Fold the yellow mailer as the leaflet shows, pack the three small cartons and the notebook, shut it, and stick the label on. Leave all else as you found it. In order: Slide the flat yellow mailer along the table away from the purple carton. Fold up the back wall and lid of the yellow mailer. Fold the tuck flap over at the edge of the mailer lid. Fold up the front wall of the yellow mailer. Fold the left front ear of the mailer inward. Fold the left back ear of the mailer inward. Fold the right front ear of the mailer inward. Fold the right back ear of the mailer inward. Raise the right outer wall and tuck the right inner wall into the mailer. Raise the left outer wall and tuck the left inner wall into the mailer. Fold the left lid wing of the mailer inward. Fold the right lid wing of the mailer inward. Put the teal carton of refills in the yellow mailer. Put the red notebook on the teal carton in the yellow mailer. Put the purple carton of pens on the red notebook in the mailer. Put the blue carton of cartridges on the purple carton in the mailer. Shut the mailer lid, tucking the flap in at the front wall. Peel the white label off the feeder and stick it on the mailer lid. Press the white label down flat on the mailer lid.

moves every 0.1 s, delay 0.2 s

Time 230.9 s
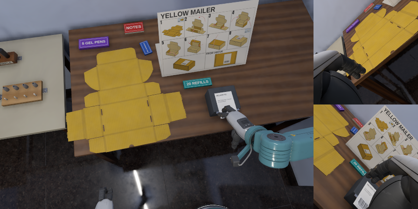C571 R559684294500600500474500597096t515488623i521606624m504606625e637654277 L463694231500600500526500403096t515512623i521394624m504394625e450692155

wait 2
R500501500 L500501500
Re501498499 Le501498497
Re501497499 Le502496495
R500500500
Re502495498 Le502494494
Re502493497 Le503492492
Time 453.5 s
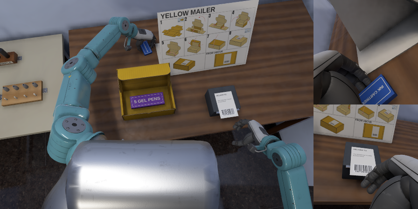C571 R574707293456590499528515595049t515515625i521579625m504578625e602685203 L486737411501600500408501461040t515484625i521428626m504428626e430675343

Lt500492499i500505499m500501499
Lt501486498i500507498m500502499
Lt501484498i500508498m500504499
Li500509498m500505499
Li500509498
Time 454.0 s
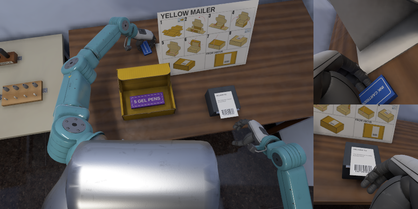C571 R574707294456590499528515595049t515515625i521579625m504578625e602685203 L486737411501600500408501461038t515483624i521430626m504430625e430675343

hold
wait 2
L499489500
L498477499
L494468498
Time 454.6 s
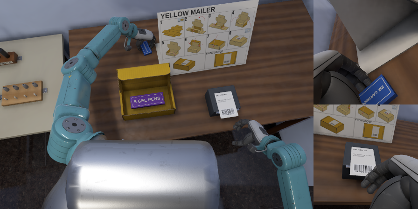C571 R574707294456590499528515595049t515515625i521579625m504578625e602685203 L486737411500600500408500461037t515482625i521431625m504430625e430675343

L489467495
L487471491499496499500
L486476487498491499500
L487478485498486499500
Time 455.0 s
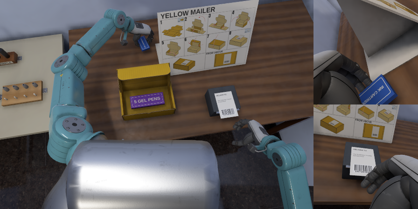C571 R574707294456590499528515595049t515515625i521579625m504578625e602685203 L482723409501600500409501460037t515482625i521431625m504430625e420671343

L489478485498483498500
L493484485498483498500e474485491
L496490487498485498500
L498495492499491499500
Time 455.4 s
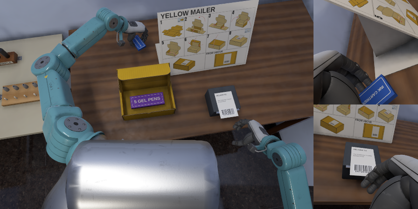C571 R574707294456590499528515595049t515515625i521579625m504578625e602685203 L478715404503600498418501443037t515482625i521431625m504430625e410667340

hold
hold
hold
hold
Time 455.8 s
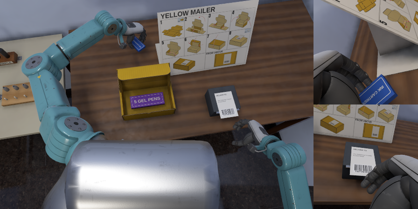C571 R574707294456590499528515595049t515515625i521579625m504578625e602685203 L477713401504600498425501434037t515482625i521431625m504430625e405664338

R500497500 L500497500
R500490500e499491500 L500490500e502498498
R500481500e498482499 L500480500500499500500e504493496
R500475499e497476499 L500475499e505489495
R500474499e498476499 L500474499e505488496
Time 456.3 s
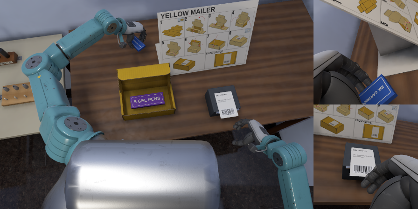C571 R574705294456590499528515595049t515515625i521579625m504578625e602683203 L477711401504600497425501434037t515482625i521431625m504430625e405663338

R500476500e498477500 L500477500e506488496
R500481501e496479499 L500481501e506489496
R500488501e495482498 L500489500e507491496
Le506498497
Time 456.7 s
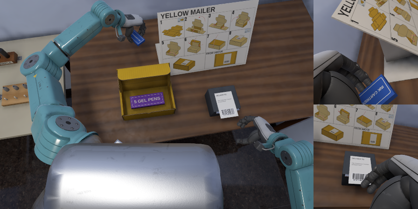C571 R574695293456590499528515595049t515515625i521579625m504578625e601673203 L477700401504600497425501434037t515482625i521431625m504430625e407658336

L500501500
hold
hold
hold
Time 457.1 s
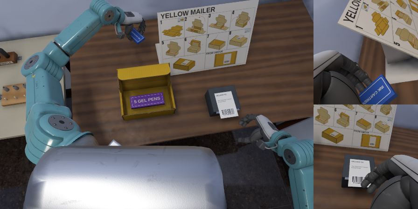C571 R574692294456590499528515595049t515515625i521579625m504578625e599669203 L477698401504600497425501434037t515482625i521431625m504430625e409657334

hold
R500500500 Le497493503
Le494485505
Lt502485498i499509498e493481506
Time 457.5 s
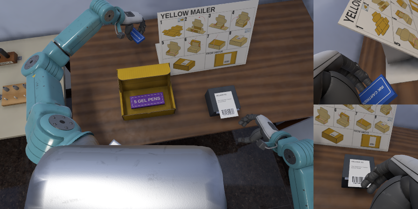C571 R574692294456590499528515595049t515515625i521579625m504578625e600669203 L477698401504600497425501434037t515482625i521431625m504430625e409657334

Le494480505
L500500500e495481505
Le497482505
Le497484504
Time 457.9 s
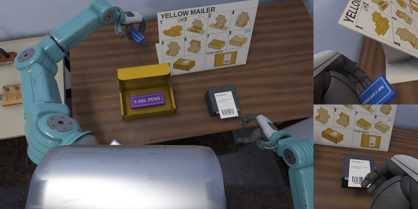C571 R574692294456590499528515595049t515515625i521579625m504578625e600669203 L477698401504600498425501434037t516482625i521430625m504430625e406650336

Le498484504
Le499485504
Le499486503
hold
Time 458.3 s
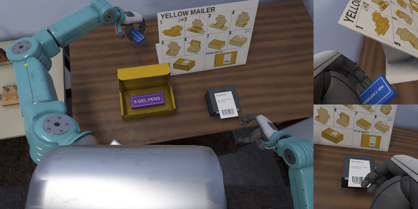C571 R574692294456590499528515595049t515515625i521579625m504578625e600669203 L477698401504600498425501434037t516482625i521430626m504430625e405643338

hold
hold
L503488493497502499500
L506474485494503498500
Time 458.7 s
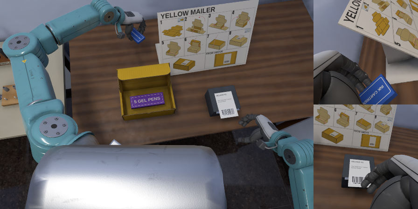C571 R574692294456590499528515595049t515515625i521579625m504578625e600669203 L477698401504600498425501434037t516482625i521430626m504430625e405639339

L509462479491504497500
L511458475489505497500t500486497
L512456472489505498500
L513457470489504498500
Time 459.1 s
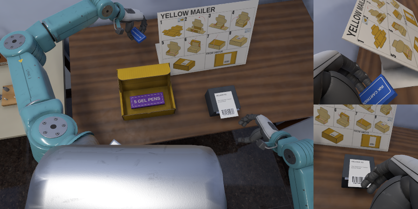C571 R574692294456590499528515595049t515515625i521579625m504578625e600669203 L480689396506599490423498436037t516482625i521430626m504430625e404637339

L515459467489502499500
L516461465489501500500e506488505
L518464463490501501500e507489505
L518467462490500502500e509490506
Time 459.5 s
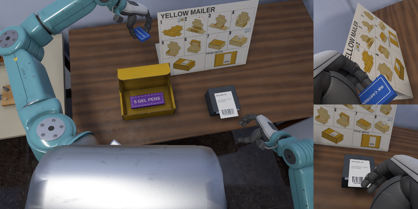C571 R574692294456590499528515595049t515515625i521579625m504578625e600669203 L485671382508596474420491441037t515482624i521430626m504430625e404633339

L519469460490499503500e512491507
L520471459490498504500e513491507
L520474457491497504500
L520477455492496505500
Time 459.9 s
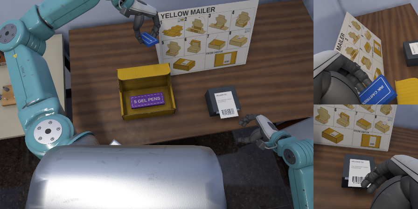C571 R574692294456590499528515595049t515515625i521579625m504578625e600669203 L492656366505592461420480443037t515482624i521430626m504430625e407628342

L521480454493495507500
L522482454493494508500
L522486452494493508500
L522489451495492509500
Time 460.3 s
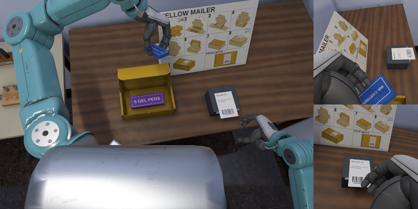C571 R574692294456590499528515595049t515515625i521579625m504578625e600669203 L500646347501587451425468442037t515482624i521430626m504430625e415624345

L521493450496491510500e536482507
L521497450496490511500e540481505
L520503450498488512500
L519509451500487512500
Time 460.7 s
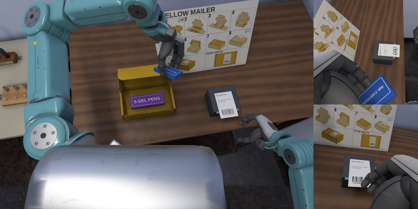C571 R574692294456590499528515595049t515515625i521579625m504578625e600669203 L508641326495584445437455437037t515482624i521430626m504430625e429619348

L515515455502486512500
L511520461503486512500
L507526469505485511500
L503531476508485510500
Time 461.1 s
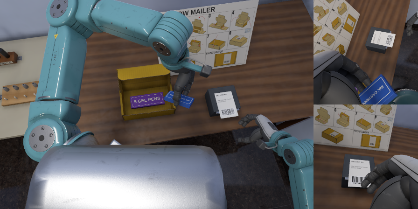C571 R574692294456590499528515595049t515515625i521579625m504578625e600669203 L515645306490582444459446427037t515482624i521430626m504430625e448612348

L497536484510486509500
L493540491511487507500e520496494
L487544500512488505500e512494495
L483546508514488504500e509502498
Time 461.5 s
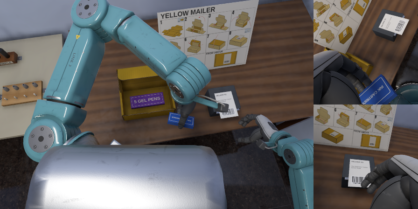C571 R574692294456590499528515595049t515515625i521579625m504578625e600669203 L517657295489586451483450415037t515482624i521430626m504430625e463610345

L480546515514489502500e504510501
L478544520514491501500e500516503
L476542524514493500500
L475540526513494499500
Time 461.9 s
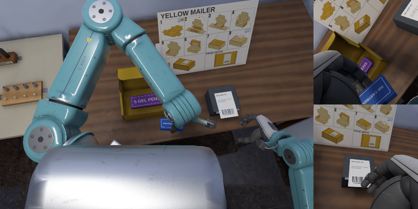C571 R574692294456590499528515595049t515515625i521579625m504578625e600669203 L510677298491594466501466406037t515482624i521430626m504430625e467611343

L474538528513495497500
L474537530513496496500
L475536532512497497500
L477534534511497497500
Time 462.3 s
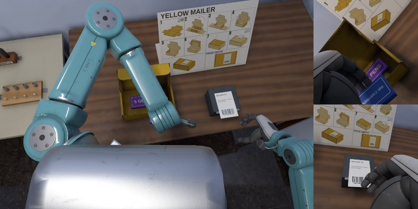C571 R574692294456590499528515595049t515515625i521579625m504578625e600669203 L500694310495599484509484402037t515482624i521430626m504430625e463620346

L482531539508498498500e466521505
L487527542504499499500e456522504
L491524540e460519501
L494522532e470518498
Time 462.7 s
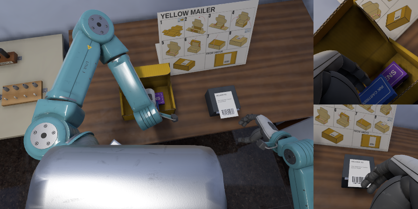C571 R574692294456590499528515595049t515515625i521579625m504578625e600669203 L491709325500600498513499401037t515482624i521430626m504430625e452628348

L498524521e482520497
L499527511501500499500e490525495
L499524505e497521495
L500517501e500513497
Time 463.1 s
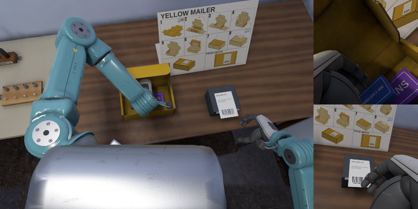C571 R574692294456590499528515595049t515515625i521579625m504578625e600669203 L489719338499600499513499401037t515482624i521430626m504430625e439637349

L501509500t500486498m501506498
hold
L500500500
hold
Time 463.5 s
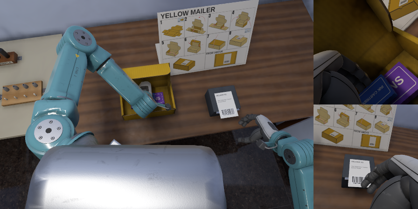C571 R574692294456590499528515595049t515515625i521579625m504578625e600669203 L489726340500600500513500401037t515482624i521430626m504430625e438643347

hold
Lt500493499i500505499m500503499
Lt501500500i500500501m500501500
Lt500501500i500499500m500499500
Lt500501500i500498500m500498500
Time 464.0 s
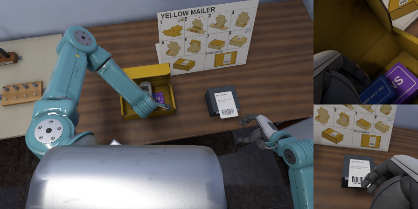C571 R574692294456590499528515595049t515515625i521579625m504578625e600669203 L489727340500600500513500401038t515483625i521430626m505430625e438643347

Lt500501500i500498499m500497500
Lt500502500i500497500m500497500
Lt500505500i500492500m500492500
Lt500503500
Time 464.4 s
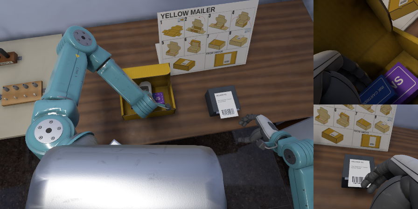C571 R574692294456590499528515595049t515515625i521579625m504578625e600669203 L489726340500600500513500401042t515485625i521428626m505427625e438643347

Lt500500499
Lt500498500
hold
hold
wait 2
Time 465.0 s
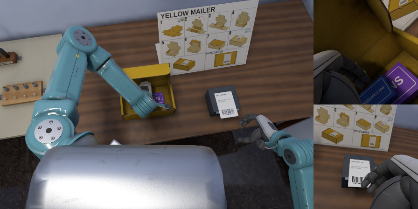C571 R574692294456590499528515595049t515515625i521579625m504578625e600669203 L489726340500600500513500401051t515486625i521420626m504420625e438643347

L500494500
L500484499
L500477498
L501476496
L501480492
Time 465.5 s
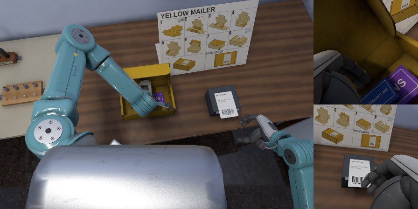C571 R574692294456590499528515595049t515515625i521579625m504578625e600669203 L489722339500600500513500401051t515486625i521420626m504420625e437641348

L502485486
L504488478e515499501
L505488470e523503500
L505488468e525505499
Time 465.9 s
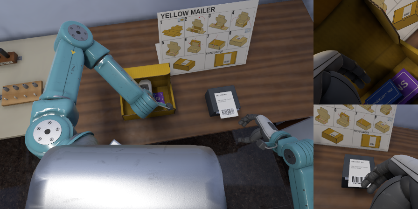C571 R574692294456590499528515595049t515515625i521579625m504578625e600669203 L489714335500600500513500401051t515486625i521420626m504420625e437639348

L504490472
L503494481
L501498491
hold
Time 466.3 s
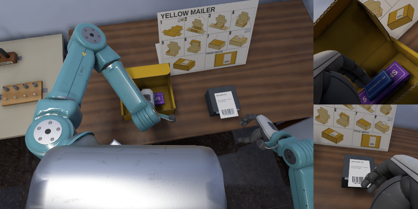C571 R574692294456590499528515595049t515515625i521579625m504578625e600669203 L491710323500600500513500401051t515486625i521420626m505420625e446640348

hold
R498488505502503502500 L510496493497504499500
R497474510504506504500 L520491484494508497500
R496462514506508505500 L530489479493511495500
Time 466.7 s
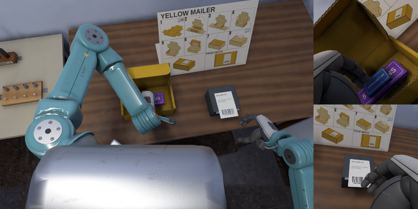C571 R574691294456590499528515595049t515515625i521579625m504578625e600669203 L491710322500600500513500401051t515486625i521420626m504420625e448641347

R496457515507509505500 L537490478493513494500e521494498
R496459516506509505500 L543496481494515493500e522495497
R497466516504508504500 L546502485495515491500e519499496
R496476518502507504500 L544508490497514490500e515504496
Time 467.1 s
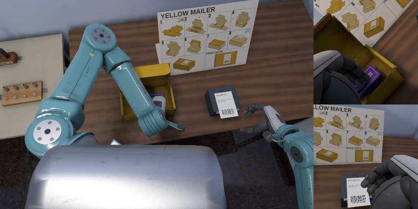C571 R572675300450586512538509592049t515515625i521579625m504578625e601668208 L505705312506599490496490401051t515486625i521420626m505420625e455640347

R495483518501506504500 L541511491499514489500e512507496
R496491512501504503500 L535511488498514489500e508508496
L528508484497514489500e504508497
L521504481497513490500e502507498
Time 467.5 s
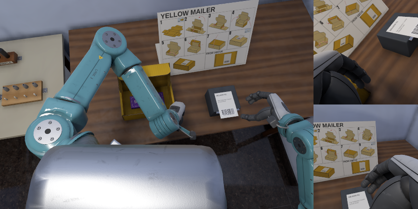C571 R571666308447582520546509588049t515515625i521579625m504578625e601666217 L523709307517597483474488404051t515486625i521420626m505420625e462641345

R500500500 L515501482496511492500e501505498
L508500488497506495500
hold
hold
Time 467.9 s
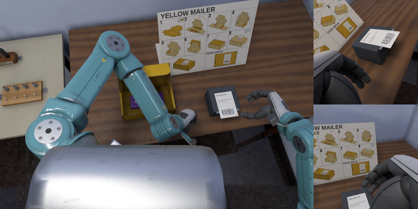C571 R571665308447582521547509588049t515515625i521579625m504578625e600666218 L531710299525594475456488411051t515486625i521420626m505420625e464643343

hold
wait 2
B500500503
B500499510
B501498521
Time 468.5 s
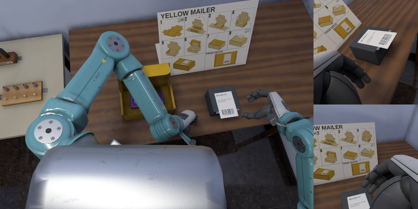C571 R571665308447582520547509588049t515515625i521579625m504578625e600666218 L532710299526593474456488411051t515486625i521420626m505420625e464644343

B502497533
B502496544
B502495553
B503494561
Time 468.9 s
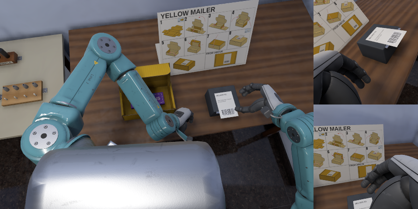C571 R565666314445582516540509591049t515515625i521579625m504578625e602666225 L527710302528593476463488408051t515486625i521420626m505420625e458644342

B504494567
B504493572
B504493576
B504493578
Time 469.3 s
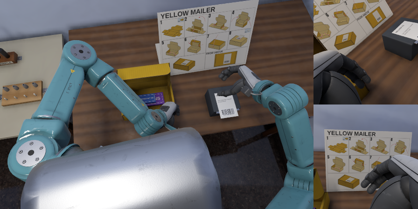C571 R550666329443582506522509597049t515515625i521579625m504578625e603666246 L515710310532593482481488403051t515486625i521420626m505420625e440644336

B504493578
B503493576
B503493572
B503494567
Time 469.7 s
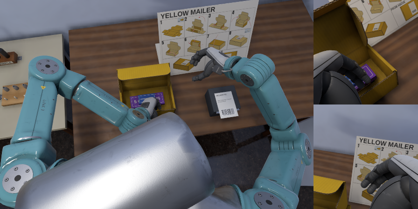C571 R528666342443582492498509600049t515515625i521579625m504578625e599666274 L498710315535593490505488401051t515486625i521420626m505420625e420644323

B503494560
B503495552
B502496543
B502497533
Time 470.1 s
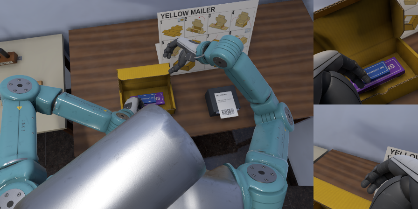C571 R507666348446582481479509597049t515515625i521579625m504578625e590666296 L484710316536593497524488404051t515486625i521420626m505420625e404644307

B501498522
B501499511
hold
hold
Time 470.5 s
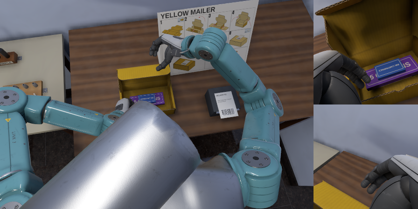C571 R498666350448582476470509595049t515515625i521579625m504578625e583666307 L477710316536593500533488406051t515486625i521420626m505420625e398644299

hold
hold
R491504501498503498500t500502500 L486501499499504498500t500504500i500496500m500497500
R482509502496505496500t500501500i500498500m500499500 L472502499498508496500t500509500i500491500m500491500
R472513502495507495500 L460503503497511495500t500512500i500488500m500488500e451482469
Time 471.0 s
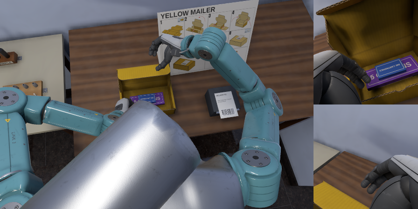C571 R498665350448582476470508595049t515515625i521579625m504578625e583666308 L477710316536593500533488406051t515486625i521420626m505420625e398644298

R469515502495509494500 L459503507498513494500e454478466
R474513503495508495500 L462502515500513495500
R481510502496506496500 L466503522501513496500
R490505501 L470505530503513496500
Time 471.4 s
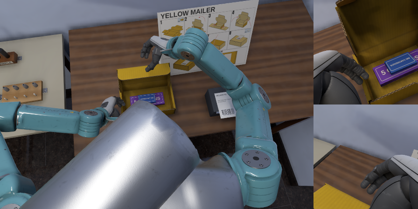C571 R488670351451584476480517597046t515516625i521577625m504578625e573666313 L463711317542591492518483403073t515497625i521409626m504409626e380637287

R496501501 L475508537505513495500
L480513542507513494500e505497506
L485519544508512492500e512502514
L490521537507510491500
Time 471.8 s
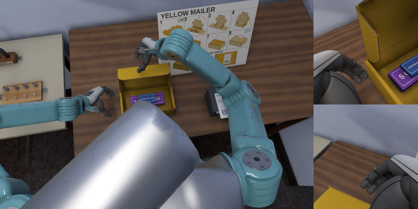C571 R483673352453585475486521597046t515516625i521577625m504577625e566666315 L451713329545588487498486401076t515499625i521408626m504408625e373632281

L494521528506508492500
L500518518504506494500
L506514510503503496500
L514513504
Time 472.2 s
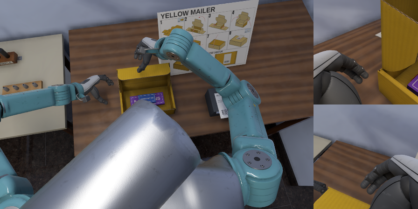C571 R483673352453585475486521597046t515516625i521577625m504577625e566666315 L446721344553584488482497402076t515499625i521408626m504408625e378634286

L520513500
L523512499500500500500
L522511499
L514507499
